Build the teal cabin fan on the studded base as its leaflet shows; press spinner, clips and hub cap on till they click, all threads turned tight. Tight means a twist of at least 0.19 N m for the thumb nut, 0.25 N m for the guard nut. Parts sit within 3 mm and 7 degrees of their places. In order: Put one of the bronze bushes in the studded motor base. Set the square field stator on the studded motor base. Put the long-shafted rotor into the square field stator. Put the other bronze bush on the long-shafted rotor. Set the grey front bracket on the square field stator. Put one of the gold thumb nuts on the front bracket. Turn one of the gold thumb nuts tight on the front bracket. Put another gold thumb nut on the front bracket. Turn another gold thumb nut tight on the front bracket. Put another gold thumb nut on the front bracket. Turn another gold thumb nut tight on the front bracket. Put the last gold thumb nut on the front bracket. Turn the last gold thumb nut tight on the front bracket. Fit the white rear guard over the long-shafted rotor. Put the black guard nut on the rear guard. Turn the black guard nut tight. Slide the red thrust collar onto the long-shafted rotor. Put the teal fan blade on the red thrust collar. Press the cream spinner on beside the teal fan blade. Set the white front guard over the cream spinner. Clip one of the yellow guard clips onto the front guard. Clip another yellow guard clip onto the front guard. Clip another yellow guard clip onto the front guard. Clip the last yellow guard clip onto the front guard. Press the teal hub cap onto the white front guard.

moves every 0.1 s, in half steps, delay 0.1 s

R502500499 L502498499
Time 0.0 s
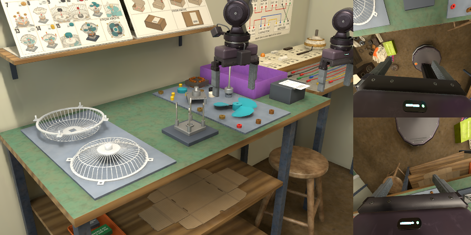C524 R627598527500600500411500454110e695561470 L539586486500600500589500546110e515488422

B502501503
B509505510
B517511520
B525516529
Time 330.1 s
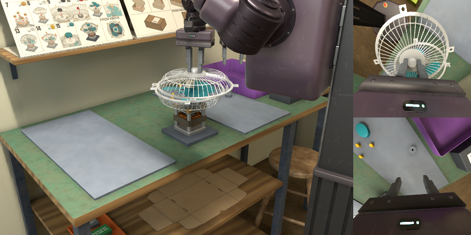C524 R557601617499600500600501510060e622514585 L513581522500600500406500534023e481487457

L494504550
L493504554
L491504554
L491502552501500502500
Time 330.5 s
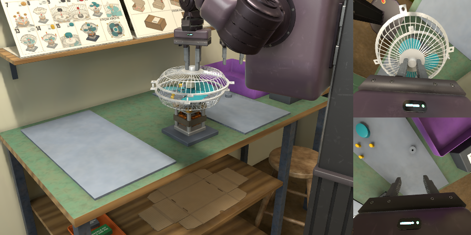C524 R557601617499600500600501510060e622514585 L511583534500600499406501534023e485489465

L492502548
L495502532
L497502516
L499504504
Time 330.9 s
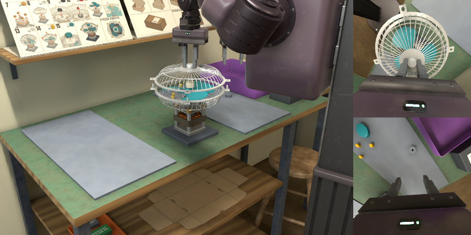C524 R557601617499600500600501510060e622514585 L509584543499600499406500534023e491491473

L501506498
L501504496
L501504496
L501508496
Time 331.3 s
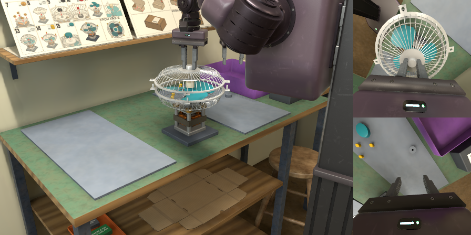C524 R557601617499600500600501510060e622514585 L509585544499600500406499534023e492492474

L501510496
L499510496
L499510496
hold
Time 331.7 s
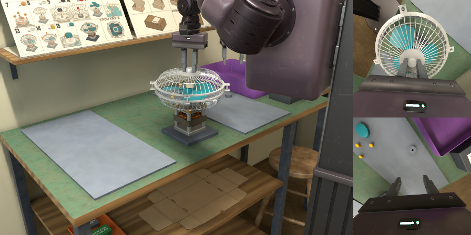C524 R557601617499600500600501510060e622514585 L509588544499600500406500534023e491493474

hold
hold
L501502498
L501506498
L501506496
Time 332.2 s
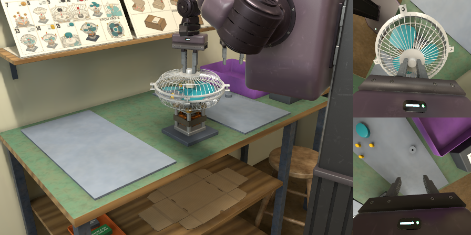C524 R557601617499600500600501510060e622514585 L509589544499600500406500534023e491494474

L501504496
L501506496
L501508496
hold
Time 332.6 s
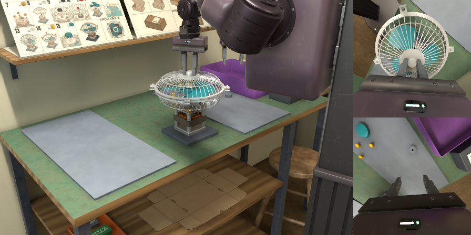C524 R557601617499600500600501510060e622514585 L509591544499600500406499534023e491495475

hold
hold
L501498496500500500510
L501498496500500500509
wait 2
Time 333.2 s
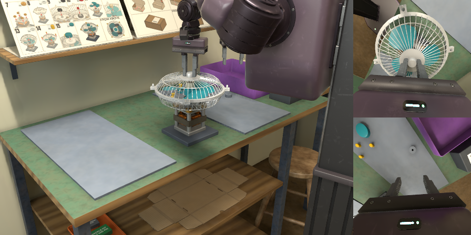C524 R557601617499600500600501510060e622514585 L509592544499600499406500534023e491495475

hold
hold
R497500497501500498470 L499492496
R487506496 L499482496
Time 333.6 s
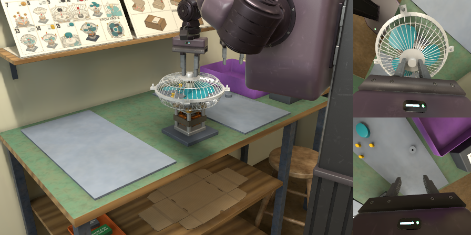C524 R557601617500600500600500510060e622514585 L509591544499600499406500534032e491495475

R467516492506496502500 L487474488500500500528
R446528493514488502500e459506511 L465470471500498500500
R429536492520484504500e448516514 L443474454501490498500
R415542490524482505500e442526514 L424482445502478499500
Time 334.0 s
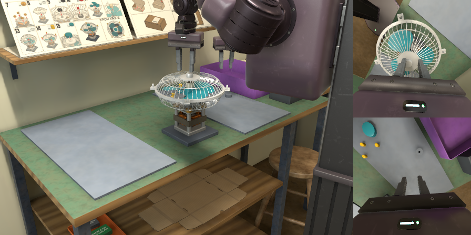C524 R548607617499600507599500516030e616514587 L504586540499600500405499533032e489492471

R409544490526480505500e434528512 L417490440504470499500
R409544492525478507500e435528508 L418496439504470499500
R407540496524478509500e430526505 L417498440506470500500
R408538500526480510500 L419498441508468500500
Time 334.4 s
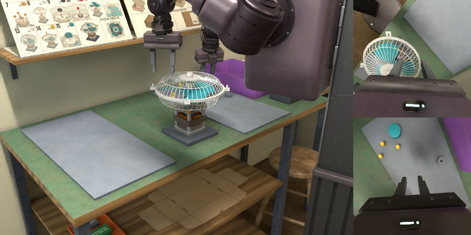C524 R527617615493597524595500531030e602520589 L485584527500600503401500511056e477491456

R406534508524480511500 L419498441508468500500e469504426
R404532516518478509500 L417500440508470500500
R410530524512480508500 L415500442508470500500
R421528527507486504500 L415502442508470502500
